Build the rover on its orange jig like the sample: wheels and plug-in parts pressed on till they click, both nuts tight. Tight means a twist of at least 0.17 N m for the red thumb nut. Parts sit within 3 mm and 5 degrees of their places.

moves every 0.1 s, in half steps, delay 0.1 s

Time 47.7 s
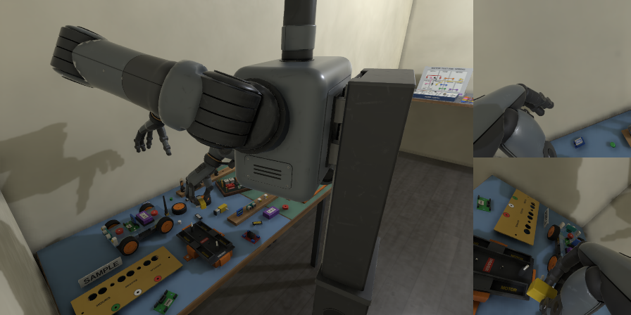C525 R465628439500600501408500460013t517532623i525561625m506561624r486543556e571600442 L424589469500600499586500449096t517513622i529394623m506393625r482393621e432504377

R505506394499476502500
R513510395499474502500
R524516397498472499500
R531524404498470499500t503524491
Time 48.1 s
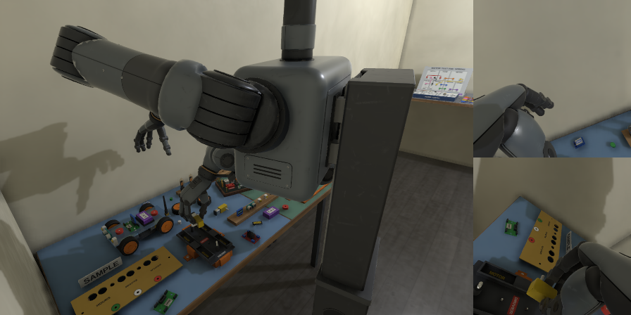C525 R466629416500600501417500444013t517532623i525561625m506561624r486543556e569600443 L424589469500600499586500449096t517513622i529394623m506393625r482393621e432504377

R529532426499474502500
R522538457500484500500
R512532481498492499500
hold
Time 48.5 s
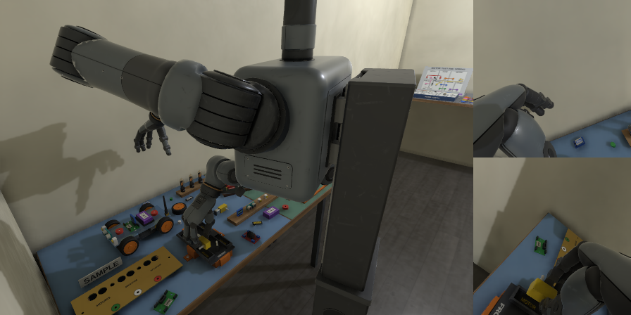C525 R471636400500600501428501431013t517531623i525561625m506561624r486543556e570600442 L424589469500600499586500449096t517513622i529394623m506393625r482393621e432504377

R500504500
hold
hold
R502502501498502503500
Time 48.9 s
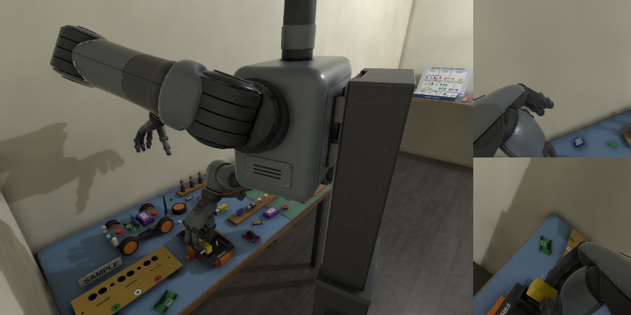C525 R472638399500600500429500430013t517531623i525561625m506561624r486543556e571600443 L424589469500600499586500449096t517513622i529394623m506393625r482393621e432504377

R502504504495504508500t503523492m500488495
R501504506494504510500
R502506504494504510500
R502506504492504509500
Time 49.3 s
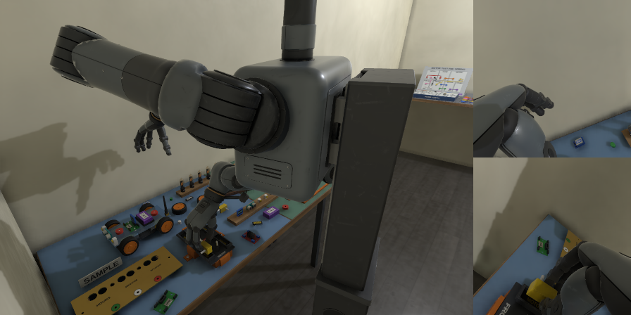C525 R472639400495600497428494431013t517531623i525560625m506560624r486543556e574599443 L424589469500600499586500449096t517513622i529394623m506393625r482393621e432504377

R502506504492504509500
R502506504492506509500t503522492i499488495m500489495
R502508504494506510500e524494491
R501510503e513496494
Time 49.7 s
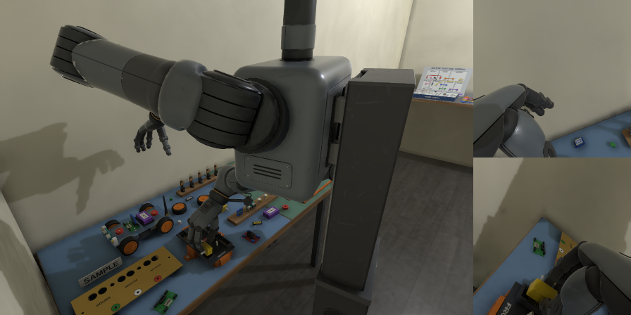C525 R472640400488599491426485435013t517531623i525560625m506560624r486543556e579598443 L424589469500600499586500449096t517513622i529394623m506393625r482393621e432504377

R502512501499500502500t503524491i499487495e504498498
R503508499t504526490i499486495m500487494
R508504498i499485495
R510502499
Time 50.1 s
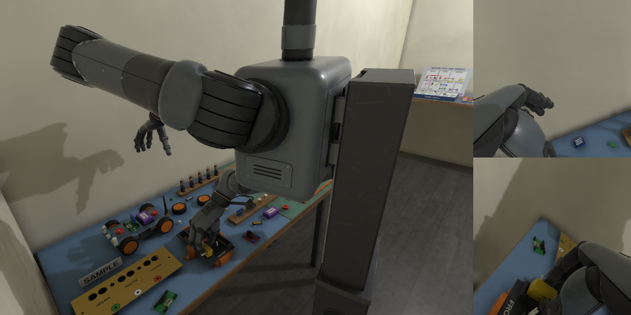C525 R473642400486598490426483435013t517531623i525560624m506560624r486543556e581597442 L424589469500600499586500449096t517513622i529394623m506393625r482393621e432504377

R510500499502500497500
R504502498506500490500t504525491i499486494m500488494
R498506496511500483500t504523492i499486495
R495508497512500481500
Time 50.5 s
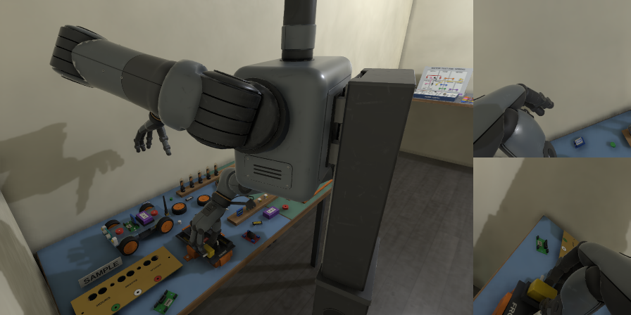C525 R474642400490599493425488435013t516531623i525560625m506561624r486543556e581597442 L424589469500600499586500449096t517513622i529394623m506393625r482393621e432504377

R495510497510500485500
R497510498505500492500t504523492i499488495m500489495
R497510501m500490496
Ri499489496
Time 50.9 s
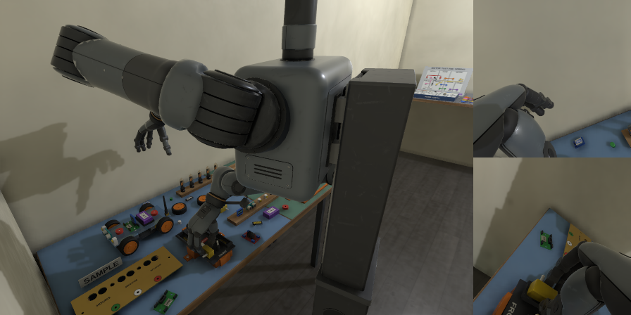C525 R473643399498600498425498434013t517530623i525559624m506560624r486543556e575599440 L424589469500600499586500449096t517513622i529394623m506393625r482393621e432504377

Rt504527490i499488496m500489496
R500510500t504528489i499487495m500488495
Ri499486495
Rt503521493i499489496m500491496
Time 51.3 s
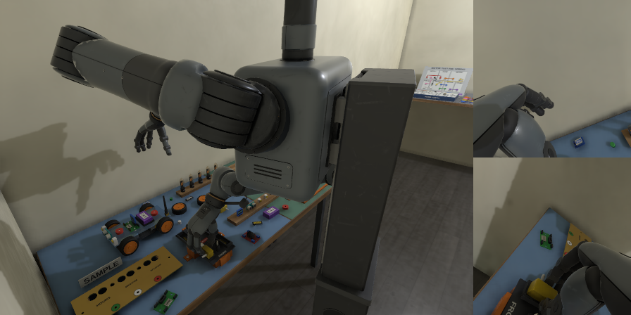C525 R473643399498600498425498434013t517531623i525560624m506560624r486543556e575599440 L424589469500600499586500449096t517513622i529394623m506393625r482393621e432504377

Rt501507499i500496499m500497499
Rt500499500i500501500m500501500
Rt500498500
Rt500498500i500502500m500502500
Rt500498500i500502500m500502500
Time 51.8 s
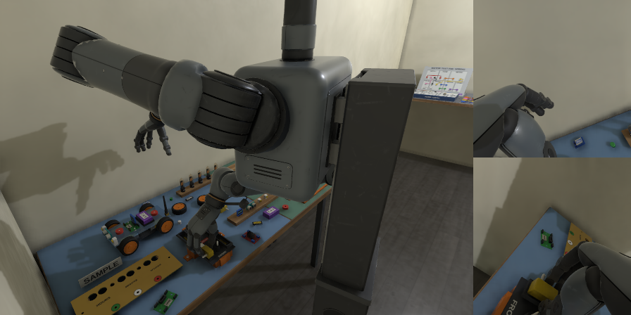C525 R473644399499600498425498434016t517529623i525562625m506562624r486543556e575599440 L424589469500600499586500449096t517513622i529394623m506393625r482393621e432504377

Rt500495500i501506500m500506500r500499502
Rt500495500m500507500r500499505
Rt500497500m500508501r500497506
Rt500501500i500502500r500498506
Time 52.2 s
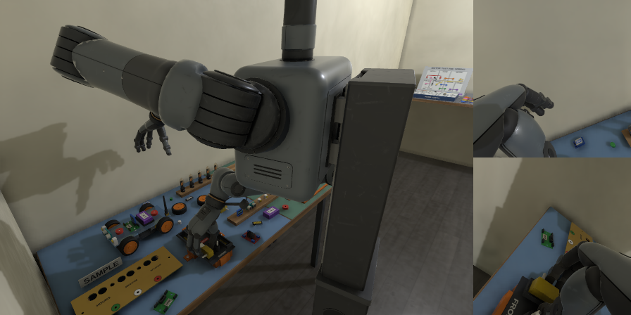C525 R473644400499600498425498434026t516524623i525567625m506566624r487542558e575599440 L424589469500600499586500449096t517513622i529394623m506393625r482393621e432504377

R498496499m500501500r500499505
R500484500m500498500r500500504
R498472499
R496474488503494499500
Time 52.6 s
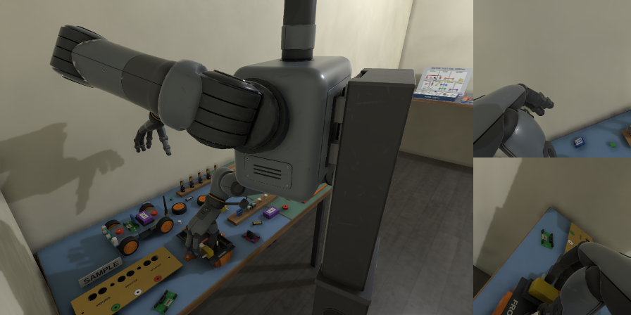C525 R473643400499600498425498434028t517525623i525569625m506570624r487540566e575599440 L424589469500600499586500449096t517513622i529394623m506393625r482393621e432504377

R490482478503488499500
R490496475501486498500
R490508478501488498500e469506516
R494514487501492498500e476504523
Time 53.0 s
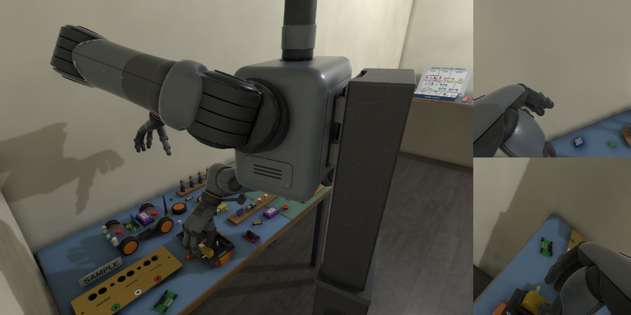C525 R471639396500600500429499429027t516525624i525569625m506569625r487540566e570600440 L424589469500600499586500449096t517513622i529394623m506393625r482393621e432504377

R499520494t501504500e489500521
R499526494t502506500e497498512
R496526495t502507499
R498528496t502509499
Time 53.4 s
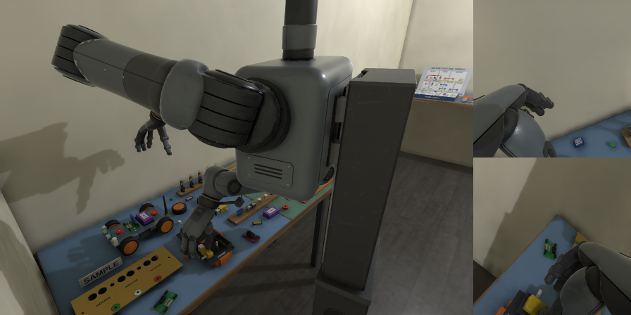C525 R471641394500600500432501427033t516519624i525569625m506569625r487540566e567600444 L424589469500600499586500449096t517513622i529394623m506393625r482393621e432504377

R498530496t502511499
R499530497t502513499
Rt503514499
Rt503515498
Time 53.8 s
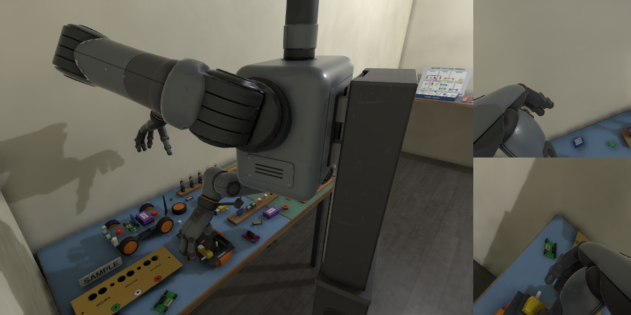C525 R470642394501600502431502427034t516518624i525569625m506569625r487540566e566600443 L425589469500600499586500449096t517513622i529394623m506393625r482393621e432504377

Rt503516498
R501526498t503512499i500505500m500505500
R504514505t503510499i501506500m500507500
R508500510t504509499
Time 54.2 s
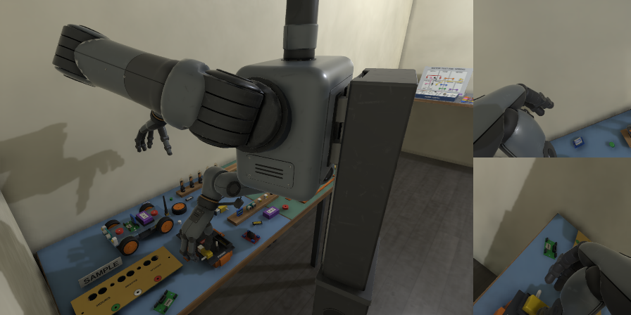C525 R470642394501600502431502427034t516520624i526571625m506571625r487540566e566600443 L425589469500600499586500449096t517513622i529394623m506393625r482393621e432504377

R507490507
R505482503t503504499i500501500
R502476501t501501500
R502476501t498493501
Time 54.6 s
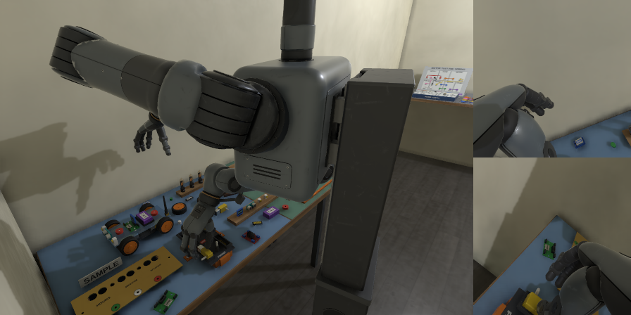C525 R471639396501600500432501427031t520528623i526575625m506575625r487540566e568600445 L424589469500600499586500449096t517513622i529394623m506393625r482393621e432504377

R504468500500494500500t497491501
R508462498500488500500 L500502500
R517466499500478500500
R524474499500468500500
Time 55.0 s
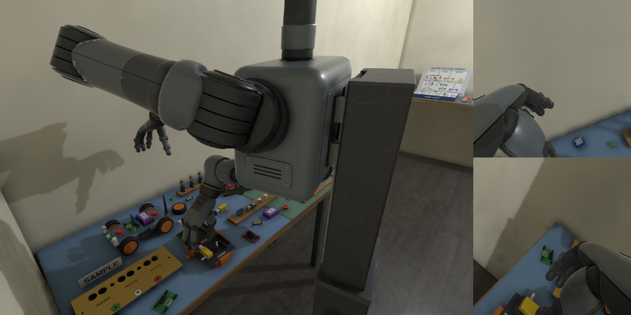C525 R473632395500600500436500423039t517520624i526575625m506575625r487540566e567600447 L424589469500600499586500449096t517513622i529394623m506393625r482393621e432504377

R528484501500464500500
R527492503500464500500 L500500500
R528498504500464500500e492496528
R529500506500464500500
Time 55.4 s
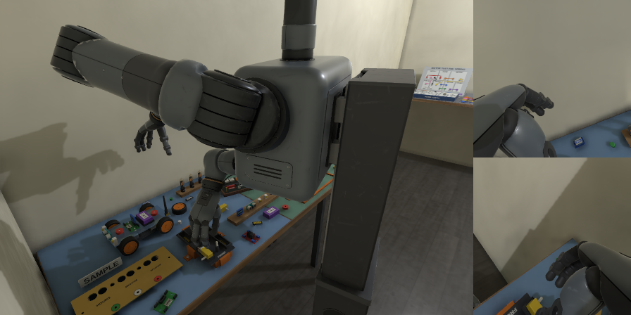C525 R479629396500600500459500409040t517519624i526575625m506575625r487540566e564599454 L424589469500600499586500449096t517513622i529394623m506393625r482393621e432504377

R531502507498464499500
R531504510499464497500
R530508512501464498500
R530508516500462500500
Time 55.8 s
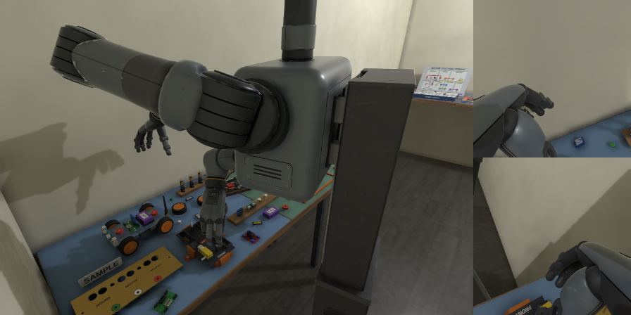C525 R485629398500600500484500401040t517519624i526575625m506575625r487540566e563598461 L424589469500600499586500449096t517513622i529394623m506393625r482393621e432504377

R531510519500462500500
R531510519500464500500
R529512521500464500500e495490523
R528514522499464497500
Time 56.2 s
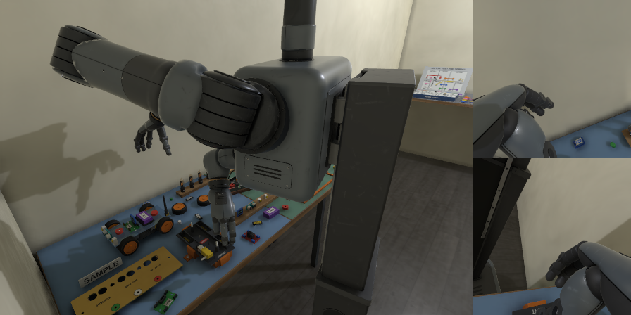C525 R492631402499600500512500401040t517519624i526575625m506575625r487540566e561595468 L424589469500600499586500449096t517513622i529394623m506393625r482393621e432504377

R526514526499464497500
R527514529500464500500
R526516530500464500500
R525518532501464498500
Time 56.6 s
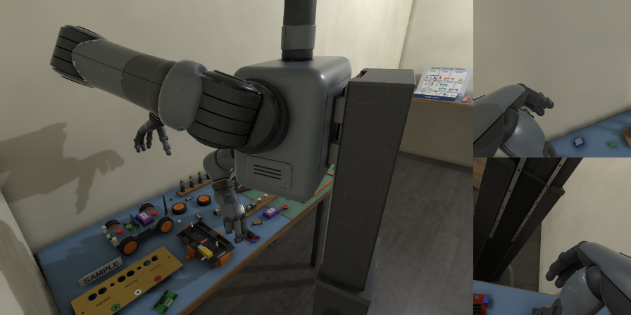C525 R498634407500600500539500408040t517519624i526575625m506575625r487540566e560592473 L424589469500600499586500449096t517513622i529394623m506393625r482393621e432504377

R524520534501464498500
R523520535500464500500
R518522535500464500500
R517526534500468500500
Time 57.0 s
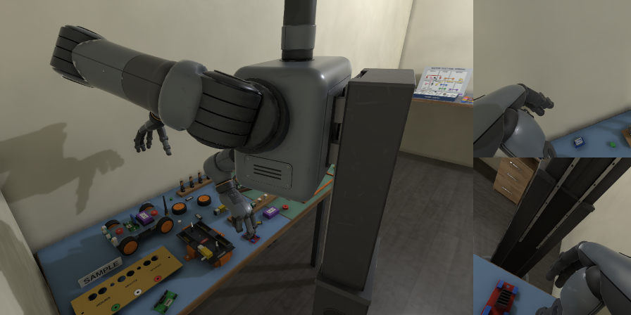C525 R503638415500600500562500421040t517519624i526575625m506575625r487540566e558589479 L424589469500600499586500449096t517513622i529394623m506393625r482393621e432504377

R512526526500476500500e496496507
R507526519501484498500
R505516508501492498500
hold
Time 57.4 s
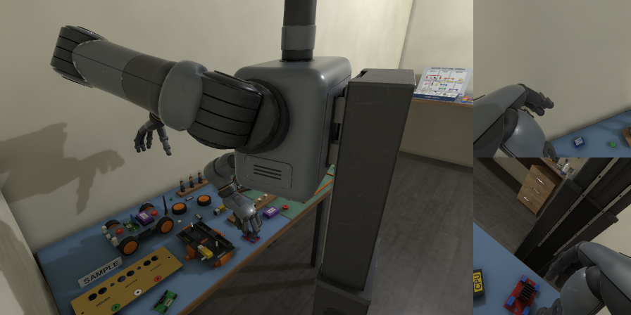C525 R505644420501600500574500433040t517519624i526575625m506575625r487540566e557588481 L424589469500600499586500449096t517513622i529394623m506393625r482393621e432504377

hold
R500500500t508500500i500498500m500493500r501493501
Rm500486499
Rm500479491
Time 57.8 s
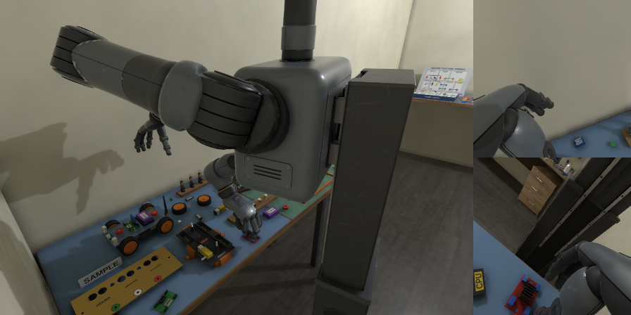C525 R505644420500600500574500433037t521519624i526574625m506571625r487536568e556588481 L424589469500600499586500449096t517513622i529394623m506393625r482393621e432504377

Rm500480490
Rm500481488
Rm500484487
Rm500485485
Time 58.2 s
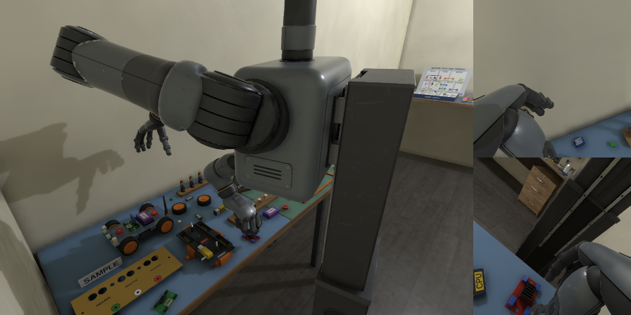C525 R505644420501600500574500433024t525519624i526573625m506545612r488533568e556588481 L424589469500600499586500449096t517513622i529394623m506393625r482393621e432504377

Rm500488485
Rm500492487
Rm500497490
Rm500500492
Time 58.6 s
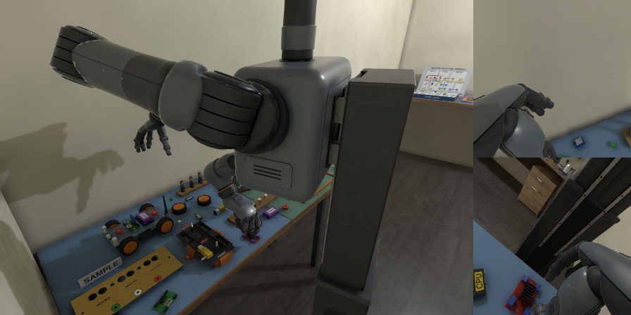C525 R505644420501600500574500433016t525519624i526573625m506531593r488533568e556588481 L424589469500600499586500449096t517513622i529394623m506393625r482393621e432504377

Rm500501493
R502502501m500501493
R509514508501498503500m500502493
R518526516m500502494
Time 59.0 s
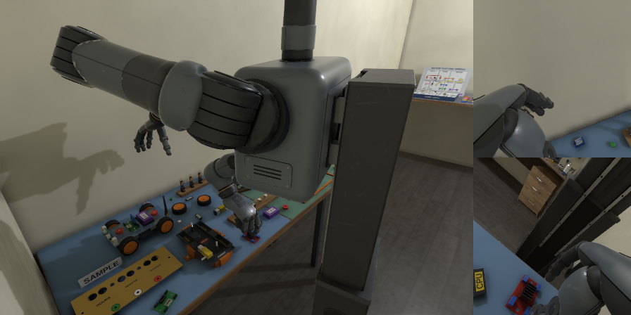C525 R506645420500600500574500433017t525519624i526573625m506532583r488533568e557588481 L424589469500600499586500449096t517513622i529394623m506393625r482393621e432504377

R515530514502498501500m500503494
R506528506m500502497
R500516500
hold
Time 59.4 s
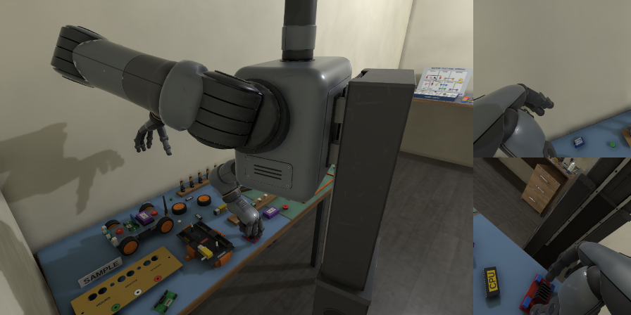C525 R508651423499600501575501434019t525519624i526573625m506535577r488533568e559587482 L424589469500600499586500449096t517513622i529394623m506393625r482393621e432504377

hold
hold
Rt500507500i499492500
Rt500513500i499488500
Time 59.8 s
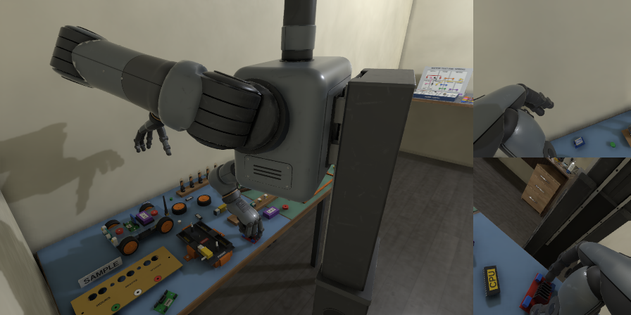C525 R508651422499600501575501434018t525519624i526573625m506535577r488533568e559587482 L424589469500600499586500449096t517513622i529394623m506393625r482393621e432504377

Ri499489500
hold
Rt500507500i499494499
R500502500t500510499i499492498
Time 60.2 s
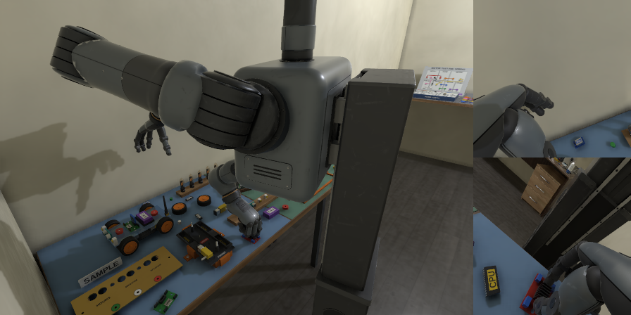C525 R508651422499600501575501434004t525528624i525563625m506535577r488533568e559587482 L424589469500600499586500449096t517513622i529394623m506393625r482393621e432504377

Rt500513498i499489497
Rt500515497i499486496
Rt500517496i499484495
Rt501519494i498482494
hold
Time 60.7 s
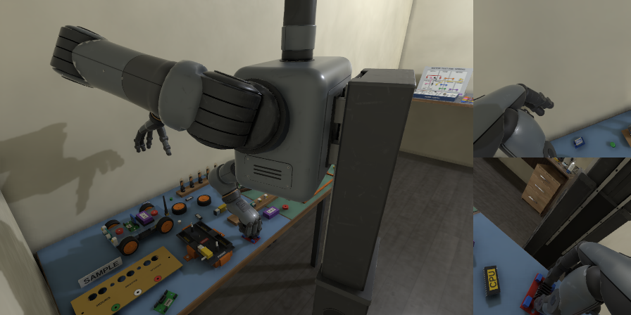C525 R508651423499600501575501434002t524530625i525563626m506535577r488533568e559587482 L424589469500600499586500449096t517513622i529394623m506393625r482393621e432504377

hold
R494482499
R483460497
R459446491
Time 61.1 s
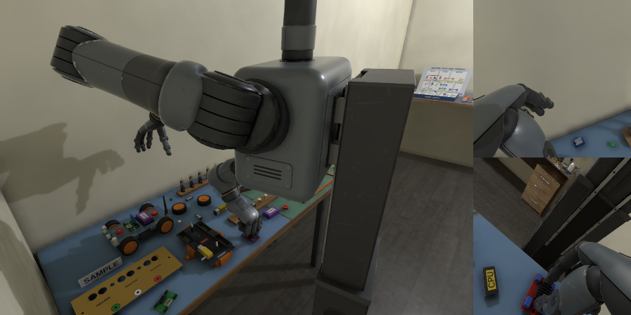C525 R507648422499600501575501434002t524531625i525564626m506535577r488533568e559587482 L424589469500600499586500449096t517513622i529394623m506393625r482393621e432504377

R435444483500502500500
R419446478500504500500e417494498
R413452477500504500500e411488496
R409460476498504499500e404480495
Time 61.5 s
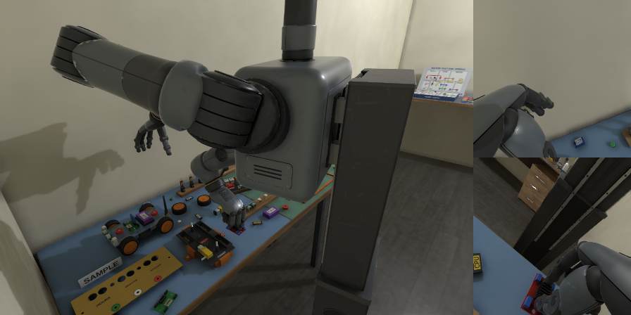C525 R493636419499600501574501432002t524531625i525564626m506535577r488533568e546587481 L424589469500600499586500449096t517513622i529394623m506393625r482393621e432504377

R409472476498504499500e405474490
R412494478500504500500e417482479
R421518479499504502500
R449534487
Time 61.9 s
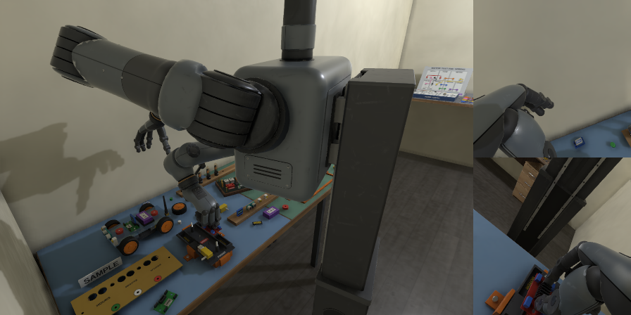C525 R473633414500600501572501430002t524531625i525564626m506535577r488533568e526583479 L424590469500600499586500449096t517513622i529394623m506393625r482393621e432504377

R479538496499502502500
R497526501
hold
hold
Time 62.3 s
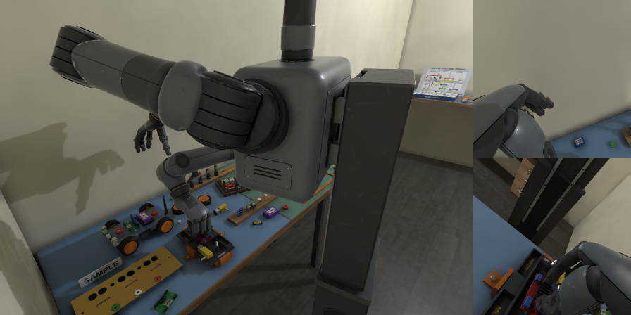C525 R468639413500600500571500429002t523531625i525564626m506535577r488533568e521583474 L424589469500600499586500449096t517513622i529394623m506393625r482393621e432504377

hold
R500504500500502500500
R499510502499506497500
R501512503499508497500
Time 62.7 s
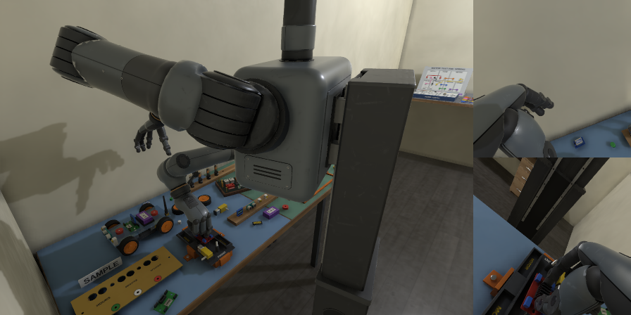C525 R468640413500600500570500428002t523531625i525564626m506535577r488533568e522583474 L424589469500600499586500449096t517513622i529394623m506393625r482393621e432504377

R501512503498508499500
R501510503
R500508500
R501506498
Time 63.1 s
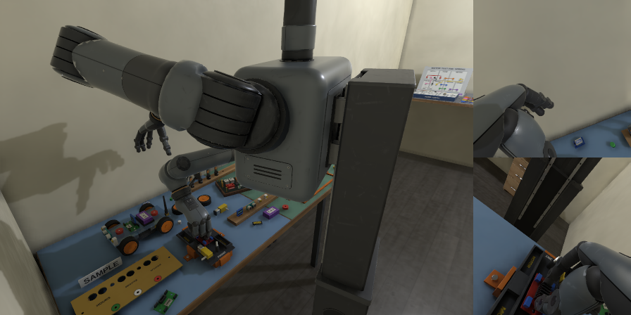C525 R468642414501600499567499425002t523531625i525564626m506535577r488533568e523584474 L424589469500600499586500449096t517513622i529394623m506393625r482393621e432504377

R500504496
R500504496
R502504497
R501506498
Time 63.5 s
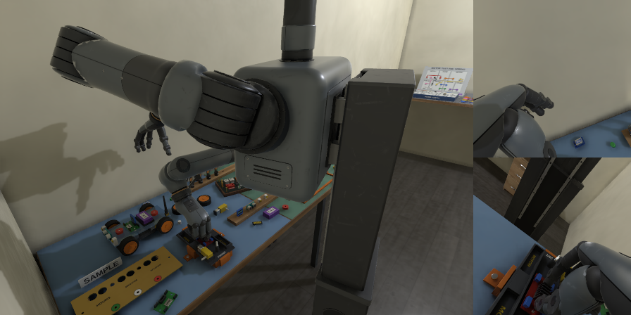C525 R468643413501600499567499425002t523531625i525563626m506535577r488533568e523584474 L424589469500600499586500449096t517513622i529394623m506393625r482393621e432504377

R500506500
R500506500
R500504500
R500504500
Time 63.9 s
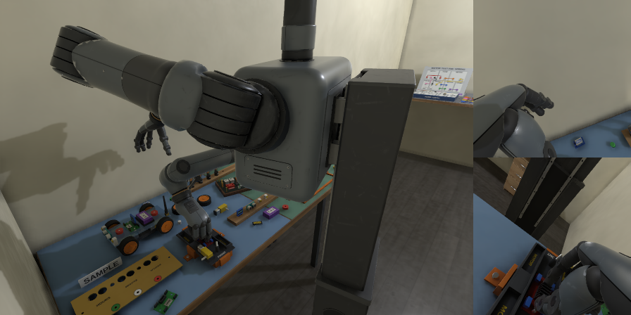C525 R468644413501600499567499425002t524531625i525563626m506535577r488533568e523584473 L424589469500600499586500449096t517513622i529394623m506393625r482393621e432504377

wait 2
Rt502485499i501508500
Rt504478497i501513500
Rt505481497i501513500
Rt504483498i502517501
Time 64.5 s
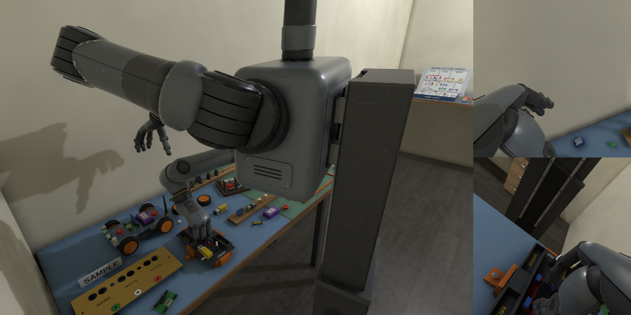C525 R468644413501600499567499426008t526525623i525565625m506535577r488533568e523584473 L424589469500600499586500449096t517513622i529394623m506393625r482393621e432504377

Rt500485501i502518502
Rt496497502i501512502
Rt496507503i500505502
Rt497511502i500501502
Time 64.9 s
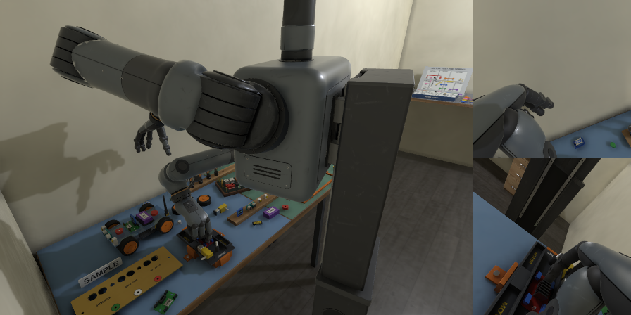C525 R468644414500600499567499425029t527507623i526571625m506535577r488533568e523584473 L424590469500600499586500449096t517513622i529394623m506393625r482393621e432504377

Ri500498502
Rt500505500
hold
Ri501506500
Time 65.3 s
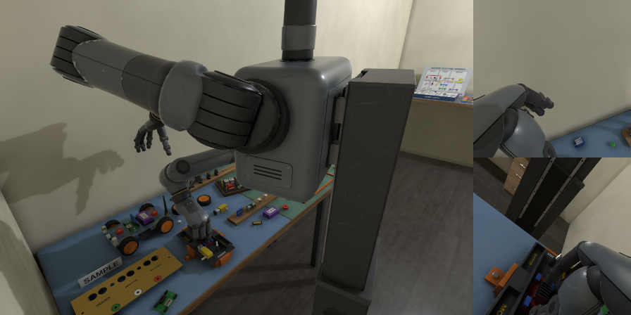C525 R468644413501600499567499425016t524517625i525565627m506535577r488533568e523584473 L424589469500600499586500449096t517513622i529394623m506393625r482393621e432504377

R503500499 L502500504
R503488499i500502500 L513498517
R503472499t500499500i500500501 L524498536
R502460501t499498500i500499500m500501504 L535498557
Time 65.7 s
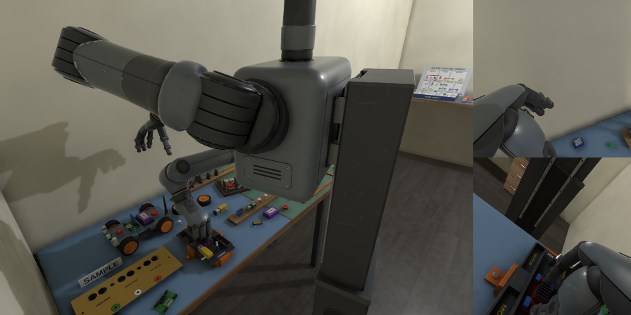C525 R468643413501600499567499425016t525519625i525567627m506535577r488533568e523584474 L425590471500600499586500449096t517513622i529394623m506393625r482393621e433504378

R501458503500502500500t496493499i501506498m500511525r500504500 L542500569
R502470513500508500500t495488500i502516498m500526537 L537502561
R503484521500516500500t495485499i502520498m500533534r500504500 L526500545
R505492529501526498500t496483499i502519499m500535519r500504500 L512500522
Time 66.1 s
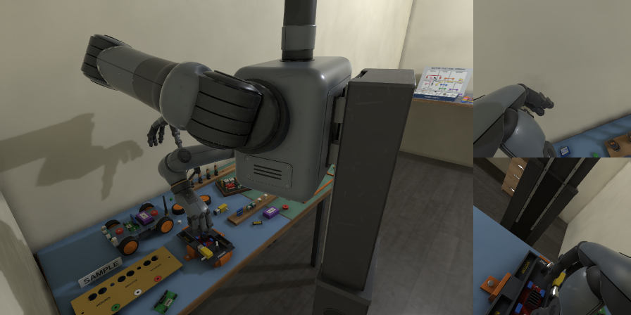C525 R469636414500600499565499424031t521512624i526574626m506545602r487536567e524583476 L433589484500600499586499449096t517513622i529394623m506393625r482393621e439508389

R506496536501532498500i501513500m500530509 L504500505
R508500540500536500500t498494500m500523505
R509502543500536500500t499500500i500502500
R509502543500536500500t500503500m500506501
